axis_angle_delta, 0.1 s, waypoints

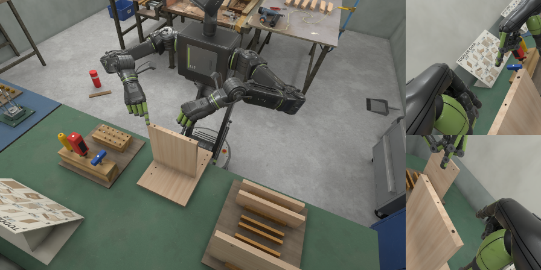R 539 -32 1119, 22 32 -92, 66 65 38, 71, tips 15 -12 123, 15 104 124, 6 43 75, -10 40 66, -21 39 60. L 538 136 1163, 22 -32 -92, -67 63 -38, 0, tips 21 -44 80, 18 -47 124, 6 -43 74, -10 -40 66, -22 -39 60. Base. Camera 1029 403 1778, -60 -23 -77, -42 91 6

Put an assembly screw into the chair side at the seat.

right position: 0.0 -0.8 0.0; rotation: 0.98 -0.16 -0.15 0.3; gripper: 7.0; thumb: 0.0 0.0 0.0; index: 0.0 0.1 0.0; middle: 0.0 0.0 0.0; ring: 0.0 0.0 0.0; little: 0.0 0.0 0.0
left position: 0.0 -0.9 0.1; rotation: 0.77 -0.64 0.00 0.4; thumb: 0.2 0.0 0.1; index: -0.1 0.0 0.0; middle: 0.0 0.0 0.0; ring: 0.0 0.0 0.0; little: 0.0 0.0 0.1
base: 0.0 -4.1 0.0
